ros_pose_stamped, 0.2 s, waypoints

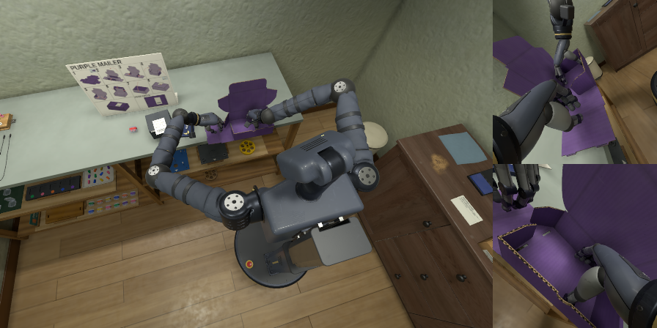R 568 7 816, 2 1 -100, 98 20 2, 92, tips 15 -7 124, 21 100 125, 4 100 125, -12 100 122, -28 100 105. L 568 202 839, 2 -26 -97, -6 96 -26, 12, tips 15 -33 124, 21 -60 125, 4 -60 125, -13 -61 122, -27 -63 109. Base. Camera -113 254 1810, 42 -14 -90, -27 -96 2
right_pose: {position: {x: 0.5681, y: 0.0067, z: 0.8165}, orientation: {x: 0.633, y: 0.774, z: 0.008, w: 0.005}}
right_gripper: {position: 0.0923}
right_thumb: {thumb_x: 0.0149, thumb_y: -0.0071, thumb_z: 0.1244}
right_index: {index_x: 0.0208, index_y: 0.0999, index_z: 0.1254}
right_middle: {middle_x: 0.0042, middle_y: 0.1004, middle_z: 0.1253}
right_ring: {ring_x: -0.0123, ring_y: 0.1005, ring_z: 0.1218}
right_little: {little_x: -0.0280, little_y: 0.0997, little_z: 0.1048}
left_pose: {position: {x: 0.5675, y: 0.2021, z: 0.8386}, orientation: {x: -0.033, y: 0.991, z: -0.132, w: 0.003}}
left_gripper: {position: 0.0122}
left_thumb: {thumb_x: 0.0150, thumb_y: -0.0331, thumb_z: 0.1243}
left_index: {index_x: 0.0207, index_y: -0.0604, index_z: 0.1254}
left_middle: {middle_x: 0.0043, middle_y: -0.0602, middle_z: 0.1248}
left_ring: {ring_x: -0.0126, ring_y: -0.0609, ring_z: 0.1219}
left_little: {little_x: -0.0274, little_y: -0.0630, little_z: 0.1094}
base: {forward: 0.0000, left: 0.0000, turn_left: 0.000}

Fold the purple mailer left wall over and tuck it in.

right_pose: {position: {x: 0.5686, y: 0.0064, z: 0.8150}, orientation: {x: 0.633, y: 0.774, z: 0.002, w: 0.001}}
right_gripper: {position: 0.0931}
right_thumb: {thumb_x: 0.0149, thumb_y: -0.0065, thumb_z: 0.1238}
right_index: {index_x: 0.0209, index_y: 0.1002, index_z: 0.1257}
right_middle: {middle_x: 0.0035, middle_y: 0.1011, middle_z: 0.1253}
right_ring: {ring_x: -0.0124, ring_y: 0.1005, ring_z: 0.1217}
right_little: {little_x: -0.0280, little_y: 0.0998, little_z: 0.1047}
left_pose: {position: {x: 0.5690, y: 0.1857, z: 0.8337}, orientation: {x: -0.024, y: 0.991, z: -0.131, w: 0.001}}
left_gripper: {position: 0.0125}
left_thumb: {thumb_x: 0.0150, thumb_y: -0.0329, thumb_z: 0.1244}
left_index: {index_x: 0.0207, index_y: -0.0606, index_z: 0.1254}
left_middle: {middle_x: 0.0043, middle_y: -0.0603, middle_z: 0.1248}
left_ring: {ring_x: -0.0126, ring_y: -0.0608, ring_z: 0.1219}
left_little: {little_x: -0.0273, little_y: -0.0627, little_z: 0.1094}
